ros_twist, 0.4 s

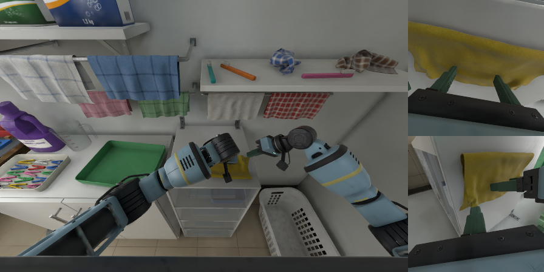R 532 -202 931, 28 56 -78, -20 83 53, 0. L 519 -71 898, 42 -3 -91, 9 100 0, 81. Base. Head 0 43. Camera 151 0 1398, 73 0 -68, 0 -100 0

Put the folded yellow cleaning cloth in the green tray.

right_twist: {linear: {x: 0.000, y: 0.000, z: 0.000}, angular: {x: 0.00, y: 0.00, z: 0.00}}
right_gripper: {position: 0.000}
left_twist: {linear: {x: 0.000, y: 0.000, z: -0.012}, angular: {x: 0.00, y: 0.02, z: 0.00}}
left_gripper: {position: 0.078}
cmd_vel: {linear: {x: 0.000, y: 0.000}, angular: {z: 0.000}}
head: {pan: 0.00, tilt: 0.00}
